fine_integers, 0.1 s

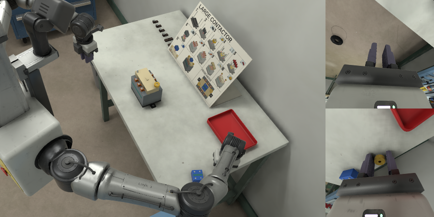R 534 -511 15, 0 0 -100, 65 -76 0, 32. L 431 198 175, 0 0 -100, 2 -100 0, 18. Base. Camera -124 -655 1188, 48 35 -81, 69 -72 9
53386,-51052,1456,29490,10828,13,3233,43055,19786,17506,-31413,-368,-8,1786,0,0,0

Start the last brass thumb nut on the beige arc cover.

53364,-51035,1463,29495,10824,16,1963,43051,19790,17506,-31414,-370,-7,1786,17,5,-2
